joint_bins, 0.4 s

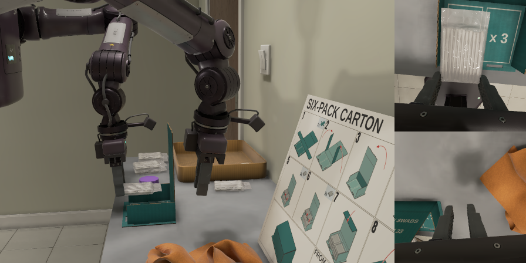R joints 104 39 -122 87 -64 24 -40, 510 -206 109, -13 17 -98, -4 -98 -17, 21. L joints 94 7 -115 109 -66 -8 7, 351 -14 57, 7 0 -100, -5 -100 0, 56. Torso joints 746. Base. Camera 359 -986 373, 18 97 -19, 98 -19 -2

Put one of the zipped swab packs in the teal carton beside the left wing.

128 128 128 128 128 128 128 48 113 123 116 112 139 117 118 165 128 128 128 128
